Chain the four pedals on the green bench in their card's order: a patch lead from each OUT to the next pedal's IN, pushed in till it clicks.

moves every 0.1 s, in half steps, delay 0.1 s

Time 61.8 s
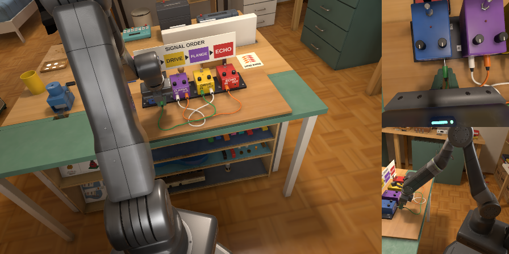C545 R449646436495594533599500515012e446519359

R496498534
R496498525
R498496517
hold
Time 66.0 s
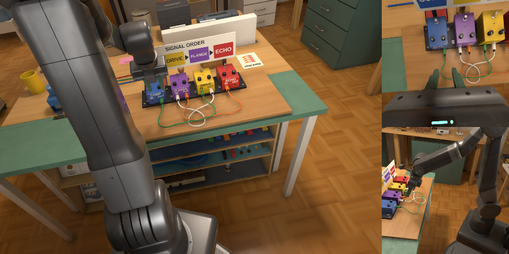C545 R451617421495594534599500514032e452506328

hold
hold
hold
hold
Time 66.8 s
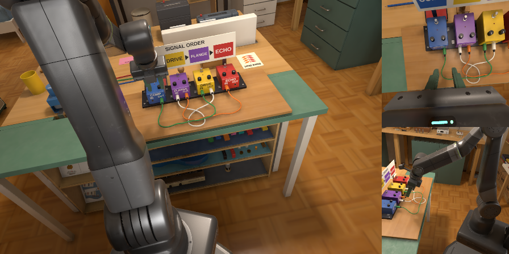C545 R451617422495594534599500514032e452506328

done
